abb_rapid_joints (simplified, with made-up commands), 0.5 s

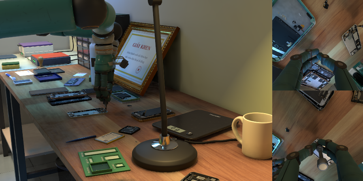R joints 114 55 -87 99 94 -77 -156, 520 -110 62, 1 0 -100, -72 -69 0, 3, tips 0 -9 145, 12 9 146, -12 13 145. L joints 106 34 -73 59 -79 91 -91, 563 42 38, -28 -12 -95, -70 -65 29, 0, tips 0 6 145, 12 -4 146, -12 -3 146. Torso joints 379. Base. Camera 71 -1256 391, 43 87 -25, 90 -45 -2
T_ROB_R: MoveAbsJ [113.7,55.0,-87.3,98.7,93.9,-77.2,-155.6], v10, fine, tool0;
T_ROB_R: g_MoveTo 3.1;
T_ROB_R: Set_thumb [0.0,-9.4,145.0];
T_ROB_R: Set_index [11.5,8.9,145.6];
T_ROB_R: Set_middle [-11.5,12.8,145.3];
T_ROB_L: MoveAbsJ [105.5,33.7,-72.8,58.8,-78.7,91.2,-90.7], v10, fine, tool0;
T_ROB_L: g_MoveTo 0.0;
T_ROB_L: Set_thumb [0.0,5.7,145.1];
T_ROB_L: Set_index [11.5,-3.9,146.2];
T_ROB_L: Set_middle [-11.5,-3.2,146.3];
Set_torso [379.4];
Set_base [0.0,0.0,0.0];

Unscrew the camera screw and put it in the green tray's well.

T_ROB_R: MoveAbsJ [113.8,55.0,-87.3,98.6,94.0,-77.4,-155.6], v10, fine, tool0;
T_ROB_R: g_MoveTo 0.0;
T_ROB_R: Set_thumb [0.0,5.1,137.5];
T_ROB_R: Set_index [11.5,3.4,143.7];
T_ROB_R: Set_middle [-11.5,-4.7,137.4];
T_ROB_L: Set_thumb [0.0,3.9,144.4];
T_ROB_L: Set_index [11.5,-2.4,145.4];
T_ROB_L: Set_middle [-11.5,-1.6,145.9];
